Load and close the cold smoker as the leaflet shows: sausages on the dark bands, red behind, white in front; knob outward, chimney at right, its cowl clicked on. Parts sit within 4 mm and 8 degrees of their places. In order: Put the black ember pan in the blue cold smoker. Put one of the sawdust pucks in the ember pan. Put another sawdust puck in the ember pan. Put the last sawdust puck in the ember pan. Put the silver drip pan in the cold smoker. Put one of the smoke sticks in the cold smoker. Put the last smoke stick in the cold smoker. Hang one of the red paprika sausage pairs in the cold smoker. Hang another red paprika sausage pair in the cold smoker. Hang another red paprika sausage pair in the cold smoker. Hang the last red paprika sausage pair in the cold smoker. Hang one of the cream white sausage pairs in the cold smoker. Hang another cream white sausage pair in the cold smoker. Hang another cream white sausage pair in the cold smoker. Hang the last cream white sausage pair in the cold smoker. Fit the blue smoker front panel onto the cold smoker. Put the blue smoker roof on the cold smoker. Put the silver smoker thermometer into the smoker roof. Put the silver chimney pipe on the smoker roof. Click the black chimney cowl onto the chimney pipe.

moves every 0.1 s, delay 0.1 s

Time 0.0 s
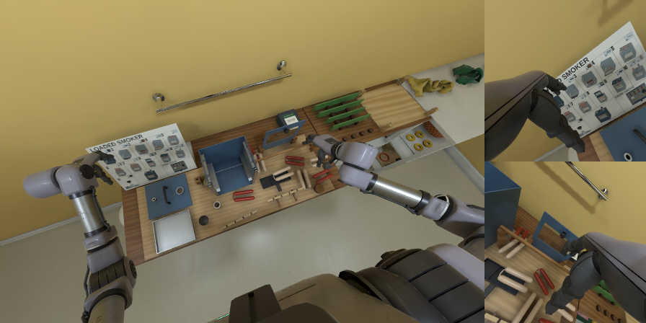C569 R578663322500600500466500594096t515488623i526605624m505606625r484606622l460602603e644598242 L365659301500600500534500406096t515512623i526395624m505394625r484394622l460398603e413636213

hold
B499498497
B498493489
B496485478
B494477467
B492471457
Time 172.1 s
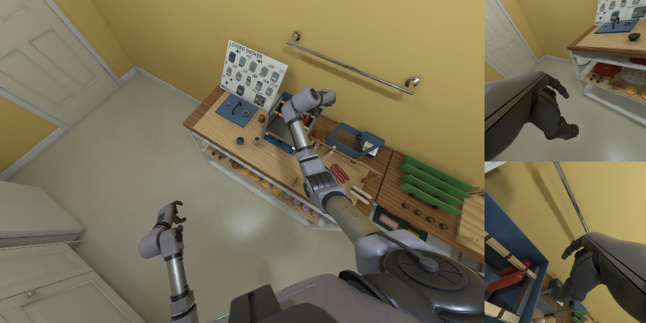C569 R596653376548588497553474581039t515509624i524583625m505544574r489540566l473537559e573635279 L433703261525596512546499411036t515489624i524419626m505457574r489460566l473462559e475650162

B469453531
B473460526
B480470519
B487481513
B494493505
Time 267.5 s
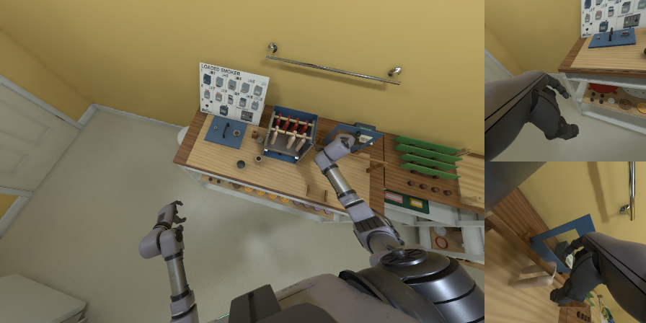C569 R624692345547588492540487591046t515505624i524588626m505543574r489540565l473538559e600641247 L425702267525596511545499411036t515489624i524419626m505457574r489460566l473462559e462649168

R499520500t500510500i499490500m500500499
R500511500t501500500i500499500m500501500
Rt500499500i500499500m500500501
Rt500498500i500502500m500500501
hold
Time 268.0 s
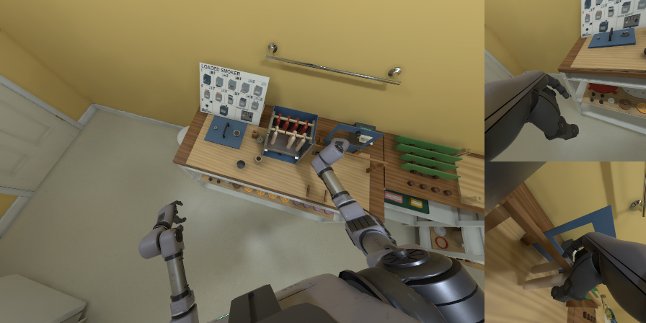C569 R624699346547588492540487591039t515509624i524583626m505544575r489540565l473538559e597642247 L425702267525596511545499411036t515489624i524419626m505457574r489460566l473462559e462649168

R500500500
Rt500501500i500497500
Rt500505500i500495500
hold
Ri500495500
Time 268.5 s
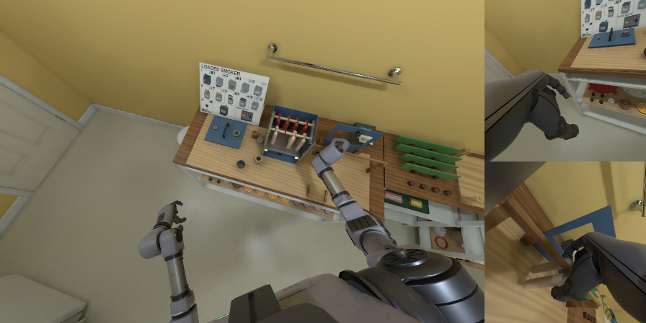C569 R624699346547588492540487591036t515511624i524581626m505544575r489540565l473538559e597642247 L425702267525596511545499411036t515489624i524419626m505457574r489460566l473462559e461649168

Rt500501500i500497500m500500499
Rt500506500i499492499m500500497r500500499l500500499
Rt501512499i499488498r500500497l500500497
Ri499488498m500500497
Rt501515498i499487498m500500497r500500497l500500498
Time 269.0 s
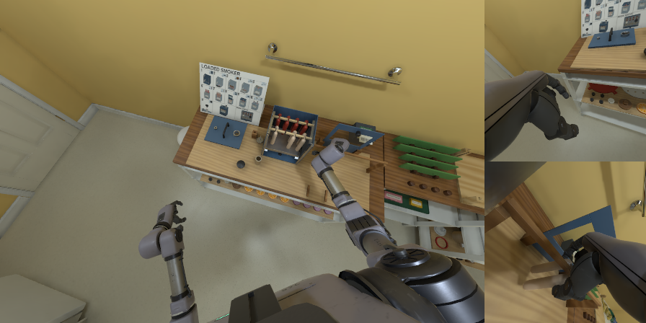C569 R624699346547588492540487591033t515512625i523578625m505544572r489540563l473538557e597642247 L425702267525596511545499411036t515489624i524419626m505457574r489460566l473462559e461649168

Rm500500497r500500497l500500498
R500497500m500500497l500500498
R500488500t503513499m500500497r500500497l500500498
R500479500
R500472500m500500497r500501497l500501498
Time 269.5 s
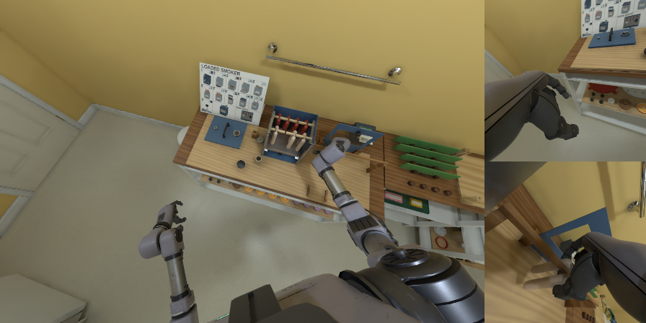C569 R624695346547588492539487591033t515513624i523578625m505544567r489540559l473538554e599641247 L425702267525596511545499411036t515489624i524419626m505457574r489460566l473462559e462649168

R500467500
R500461500
R500456501m500501498r500501499l500501499
R501453501
R497455499
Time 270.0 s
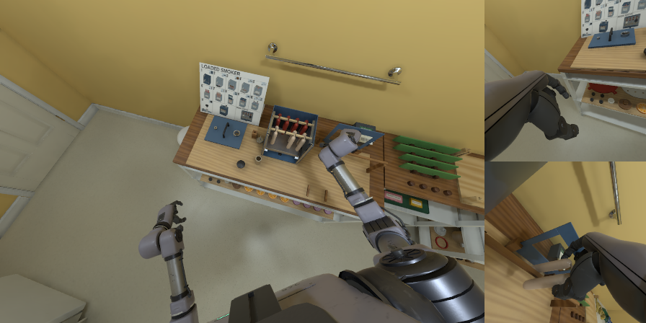C569 R624673346547588493539487591033t515513624i523578625m505545563r488542556l472539552e610634247 L425702267525596511545499411036t515489624i524419626m505457574r489460566l473462559e461649168

R485458493
R471463488
R460464483
R454465481499500500500
R451465481
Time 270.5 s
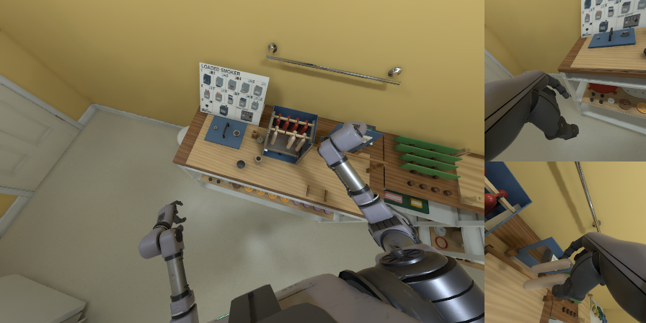C569 R608652339547588493539487591033t515513624i523578625m505545563r488542556l472539552e606637248 L425702267525596511545499411036t515489624i524419626m505457574r489460566l473462559e462649168

R449467486499500501500
R446470492
R442475501498500500500
R441483512498499500500
R444490523498499500500
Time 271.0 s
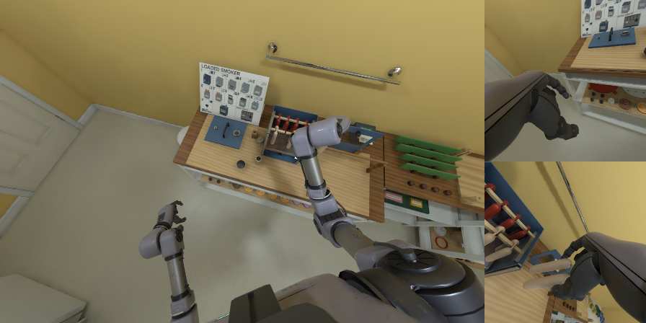C569 R579638337546588492538489592033t515513624i523578625m505545563r488542556l472539552e563648258 L425702267524596511545499411036t515489624i524419626m505457574r489460566l473462559e462649168

R448499532
R452506539
R458511541500499500500
R467512537
R476510528
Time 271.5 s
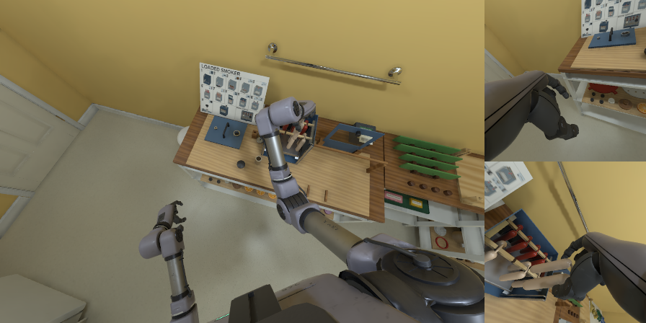C569 R555641355547588490538490592033t515513624i523578625m505545563r488542556l472539552e538640269 L425702267524596511545499411036t515489624i524419626m505457574r489460566l473462559e462649168

R485507519
R493504509500499501500
hold
hold
hold
